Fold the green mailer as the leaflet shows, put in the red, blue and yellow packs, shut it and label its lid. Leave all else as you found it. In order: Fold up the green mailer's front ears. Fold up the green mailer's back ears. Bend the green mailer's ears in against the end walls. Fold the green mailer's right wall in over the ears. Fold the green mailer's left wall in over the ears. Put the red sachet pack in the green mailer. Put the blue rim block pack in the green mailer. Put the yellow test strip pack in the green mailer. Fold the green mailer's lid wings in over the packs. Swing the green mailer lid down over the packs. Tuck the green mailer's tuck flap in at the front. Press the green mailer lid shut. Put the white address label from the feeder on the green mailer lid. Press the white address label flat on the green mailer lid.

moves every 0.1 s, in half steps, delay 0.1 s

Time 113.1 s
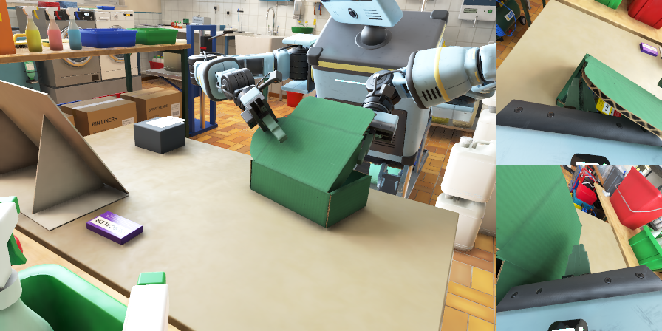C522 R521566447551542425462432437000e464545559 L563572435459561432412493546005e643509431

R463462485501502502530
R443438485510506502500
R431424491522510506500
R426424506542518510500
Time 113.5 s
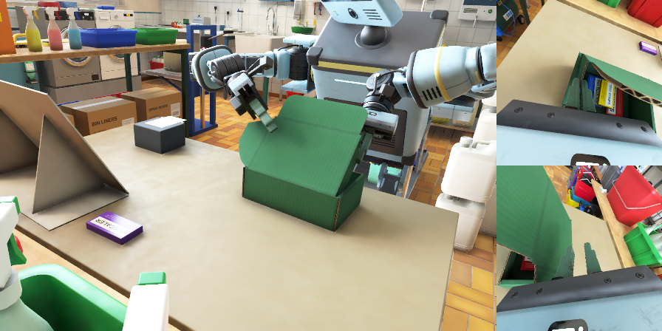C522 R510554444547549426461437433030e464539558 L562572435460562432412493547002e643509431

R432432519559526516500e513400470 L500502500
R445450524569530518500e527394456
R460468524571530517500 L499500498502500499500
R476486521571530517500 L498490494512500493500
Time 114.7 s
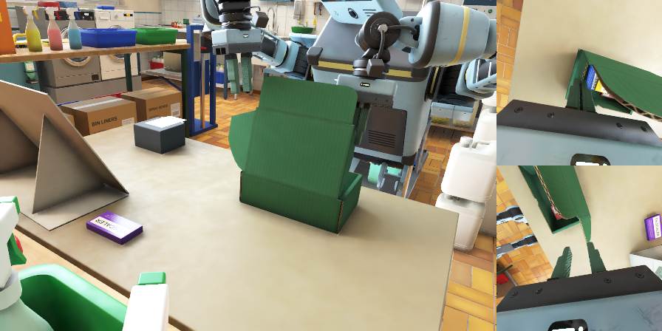C522 R496541454512599490436500424030e480508533 L556557424491598483410499544002e637508432

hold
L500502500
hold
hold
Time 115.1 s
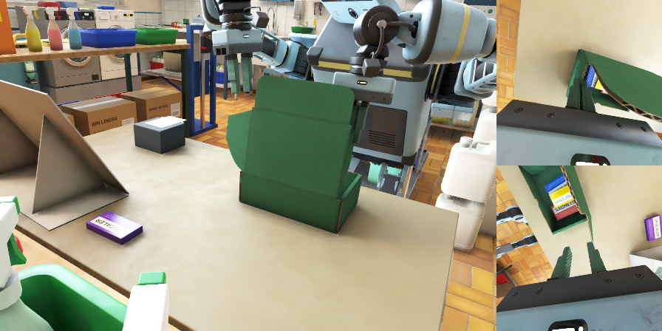C522 R496541454512599490436500423030e480508533 L555556423492599486410499544002e636508432

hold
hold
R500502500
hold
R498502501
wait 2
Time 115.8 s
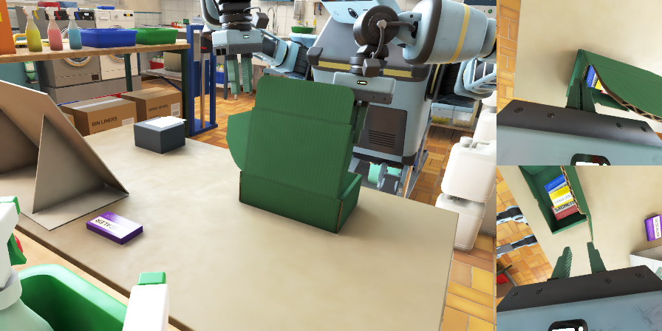C522 R496541454512599490436500423030e480508533 L555556423492599486410499544002e636508432

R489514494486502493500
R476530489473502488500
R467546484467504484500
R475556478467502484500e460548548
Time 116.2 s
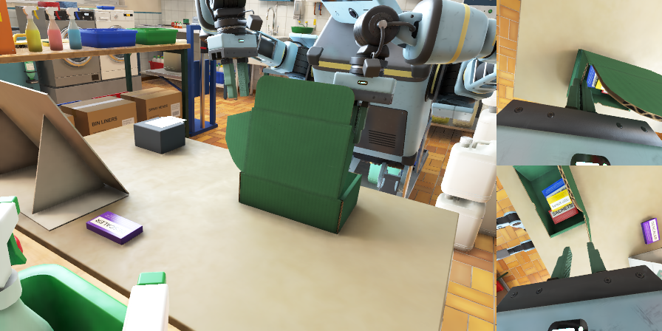C522 R493544453516597480435495424030e476512537 L555556423492599486410499544002e636508432

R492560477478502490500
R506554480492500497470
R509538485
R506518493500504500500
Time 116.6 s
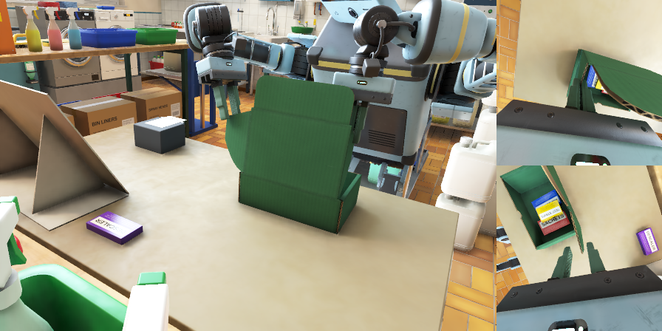C522 R491558448522591465434487426014e470521542 L555556423492599486410499544002e636508432

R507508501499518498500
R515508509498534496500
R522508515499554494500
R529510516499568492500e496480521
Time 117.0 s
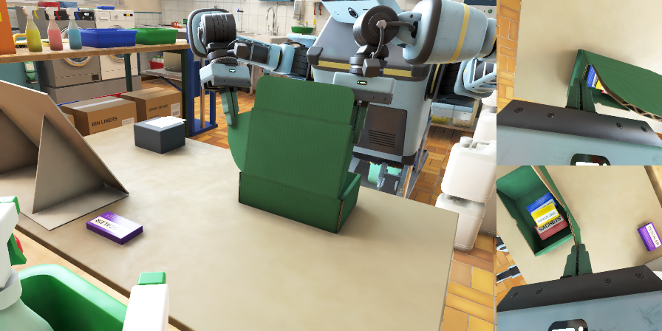C522 R493559449516590459421487441002e469521547 L555556423492599486410499544002e636508432

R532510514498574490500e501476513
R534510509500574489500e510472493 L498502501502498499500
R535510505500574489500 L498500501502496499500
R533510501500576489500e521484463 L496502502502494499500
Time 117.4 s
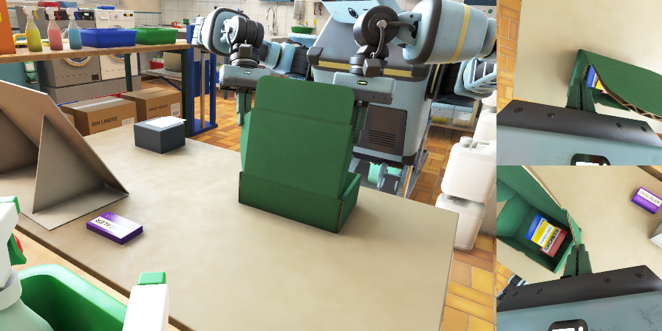C522 R499559451497587451401491492002e470515547 L555556423492599486410499543002e636508432

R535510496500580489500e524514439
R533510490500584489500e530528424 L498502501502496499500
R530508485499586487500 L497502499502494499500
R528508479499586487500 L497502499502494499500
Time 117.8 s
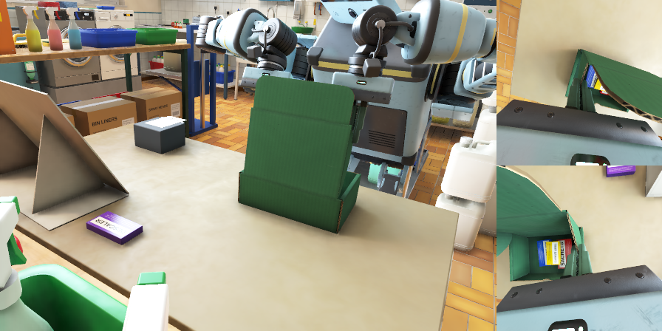C522 R506559450477586455410498543002e474517537 L555556423492599486408499540002e635508433

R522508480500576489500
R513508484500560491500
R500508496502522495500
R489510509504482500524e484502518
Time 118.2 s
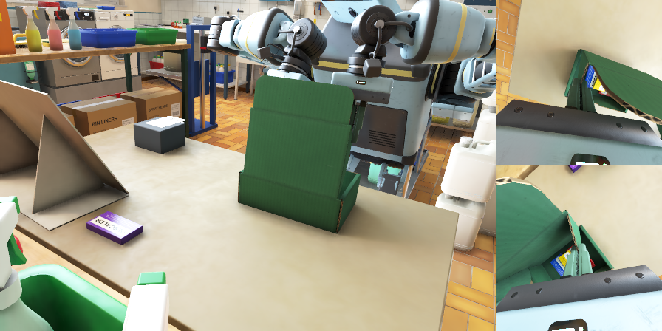C522 R512559445461587469446506584002e485516522 L554556423492599486408498538002e635508433

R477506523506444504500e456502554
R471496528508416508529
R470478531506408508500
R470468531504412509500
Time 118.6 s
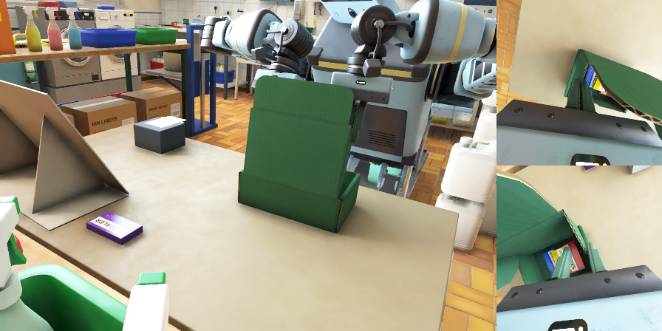C522 R508559449472587459418501558037e477517533 L554556423493599486408498538002e635508433

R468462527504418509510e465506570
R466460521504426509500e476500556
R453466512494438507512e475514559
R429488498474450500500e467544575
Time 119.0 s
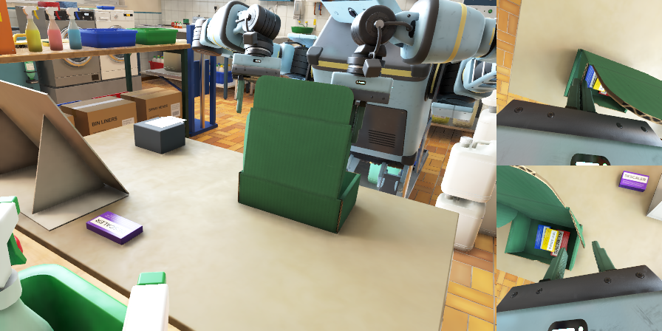C522 R501552455494588452400493500048e469519548 L554556423493599486408498538002e635508433

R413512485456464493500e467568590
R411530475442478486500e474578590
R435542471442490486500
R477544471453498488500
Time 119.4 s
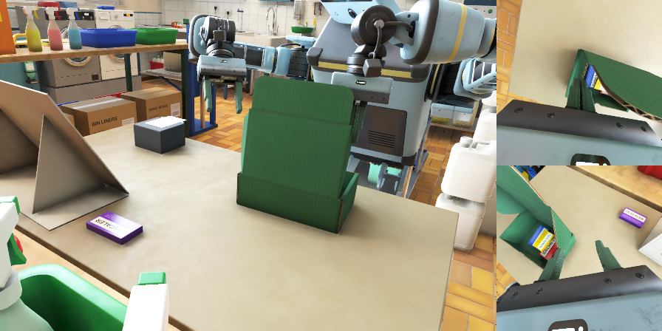C522 R482555453514566426404491474060e462535570 L554556423493599486407499538002e635508433

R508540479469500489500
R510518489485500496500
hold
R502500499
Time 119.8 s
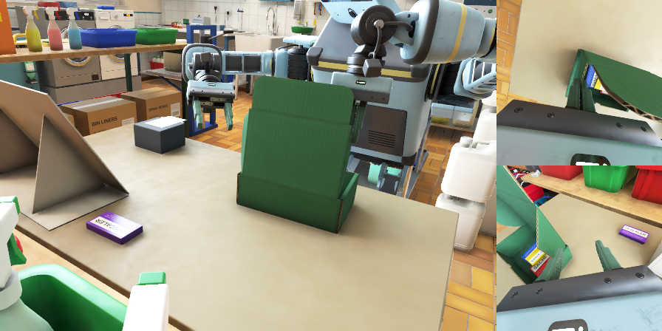C522 R481561450517550415404491475060e462541572 L554556423493599486407499538002e635508433

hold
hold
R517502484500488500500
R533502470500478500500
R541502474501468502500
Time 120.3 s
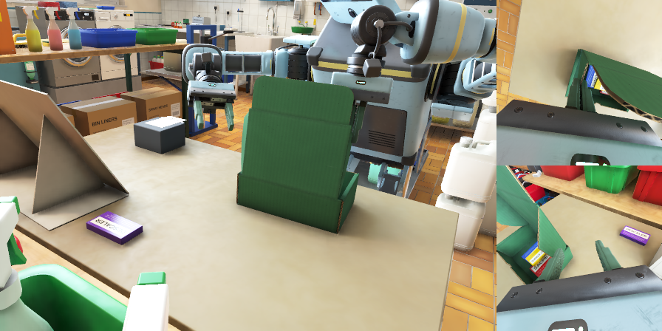C522 R484561447522549416405490469060e462542568 L554556423493599486407499538002e635508433

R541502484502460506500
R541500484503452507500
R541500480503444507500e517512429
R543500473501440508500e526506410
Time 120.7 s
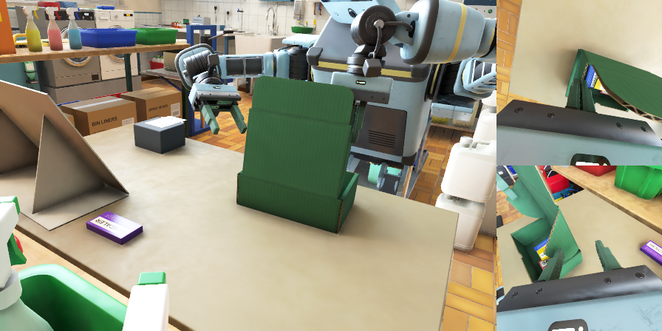C522 R493561443546553428420489441060e465545556 L554556423493599486407499538002e635508433

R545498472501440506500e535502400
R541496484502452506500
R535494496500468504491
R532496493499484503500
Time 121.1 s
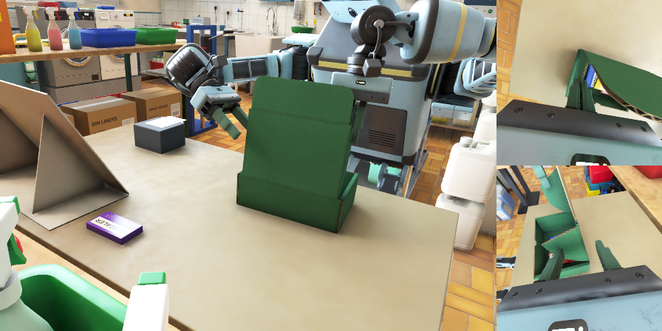C522 R502561439568556453450487414059e470545539 L554556423493599486407499538002e635508433

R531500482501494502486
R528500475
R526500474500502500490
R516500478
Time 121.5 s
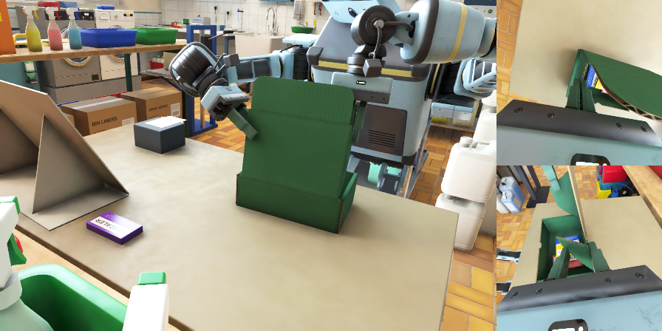C522 R508560435569557456455487412031e473544533 L554556423493599486407499538002e635508433

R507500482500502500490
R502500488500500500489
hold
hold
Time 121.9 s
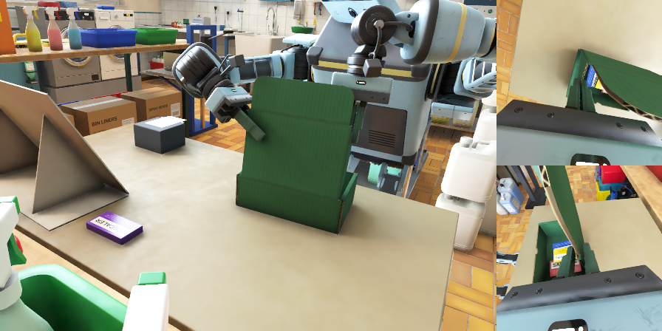C522 R509560432570557456455487412017e475544531 L554556423493599486407499538002e635508433

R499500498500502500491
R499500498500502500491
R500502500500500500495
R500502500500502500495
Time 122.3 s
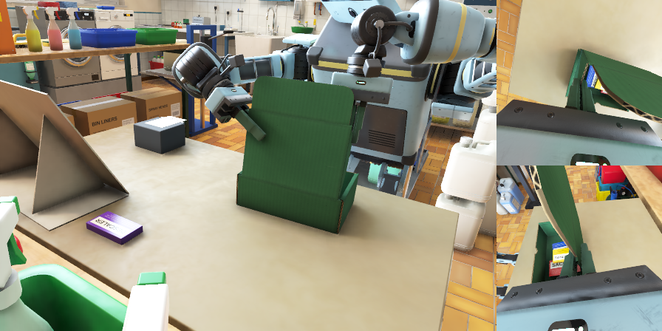C522 R509560432569557456455487412009e475544531 L554556423493599486407499538002e635508433

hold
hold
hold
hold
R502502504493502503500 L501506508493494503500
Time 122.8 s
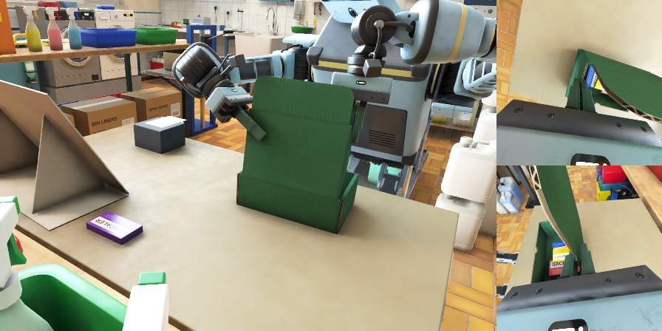C522 R509560432570557456455487412008e475544531 L554556423493599486407499538002e635508433

R506506513483502507500e479506537 L503514518484490509500
R510510524471504513500 L509524526471492515500
R514514531460504518500 L514534533460496519500
R516520537454504520500 L515542535455500522500e527488501
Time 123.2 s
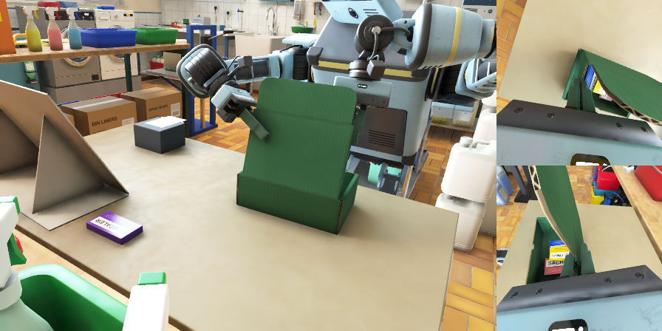C522 R512562436563554444458463417008e469547542 L556561428483592464406495533002e641507432

R515522535454504520500 L514546533455500522500e507494501
R514522531460502518500 L512542528460500519500e493504499
R510518524466502512500 L508536518470500515500e484506498
R506512513481502506500 L504522509482500510500
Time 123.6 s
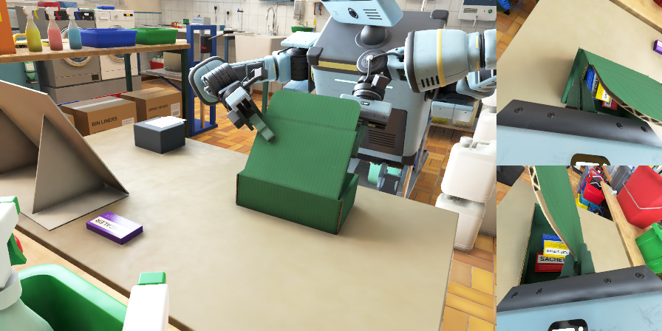C522 R515566442556545430466436431008e466552553 L559569433470575441407491535002e641506432

L502508504
hold
hold
L500502500502500499518
hold
